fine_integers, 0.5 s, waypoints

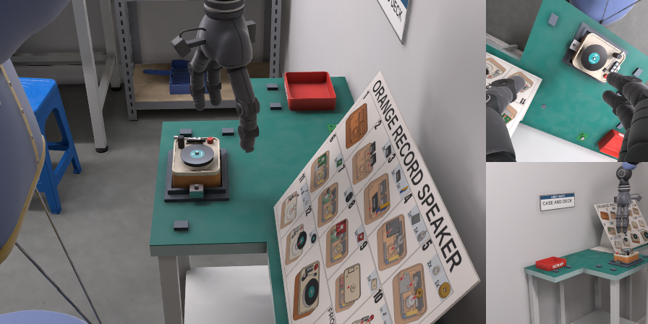R 524 -36 966, 0 0 -100, -43 90 0, 119, tips 0 -74 177, 15 68 178, -15 68 178. Camera 510 -900 1505, 4 81 -59, 100 -5 0
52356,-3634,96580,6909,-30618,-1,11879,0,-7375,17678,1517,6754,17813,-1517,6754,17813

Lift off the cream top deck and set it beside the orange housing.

49441,-971,95608,14171,-28010,8,9983,0,-6617,17674,1517,5745,17803,-1517,5744,17803
